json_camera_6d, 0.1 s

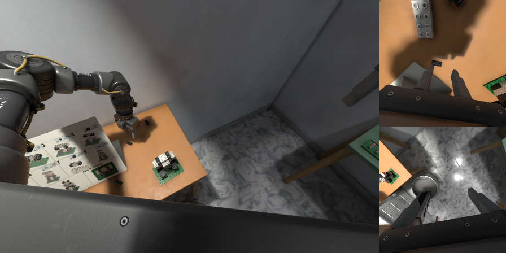R 381 -58 298, 0 55 84, 100 -6 4, 110. L -305 39 770, -10 70 71, 89 38 -26, 40. Camera 738, 0 -55 -83
{"right": {"position": [0.381, -0.058, 0.298], "rotation": [-0.077, -0.833, 0.547, 0.997, -0.064, 0.043], "gripper": 0.110}, "left": {"position": [-0.305, 0.039, 0.770], "rotation": [0.454, -0.601, 0.658, 0.886, 0.384, -0.260], "gripper": 0.040}}

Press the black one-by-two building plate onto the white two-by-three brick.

{"right": {"position": [0.382, -0.058, 0.298], "rotation": [-0.075, -0.833, 0.548, 0.997, -0.063, 0.042], "gripper": 0.110}, "left": {"position": [-0.327, 0.055, 0.778], "rotation": [0.404, -0.604, 0.687, 0.909, 0.349, -0.228], "gripper": 0.040}}
